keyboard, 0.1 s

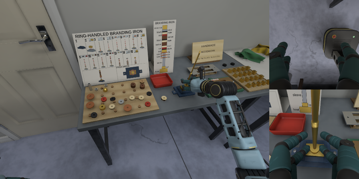R 290 456 511, -22 55 80, 96 0 27, 26, tips 19 -21 131, 19 21 131, -19 19 133, -19 -17 132. L -402 514 38, 0 100 0, 98 0 21, 112, tips 19 66 131, 19 -66 131, -19 -66 131, -19 66 131. Base. Head -12 45. Camera 1302, 0 71 71, 100 0 0

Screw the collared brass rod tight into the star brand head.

R> s1 e9
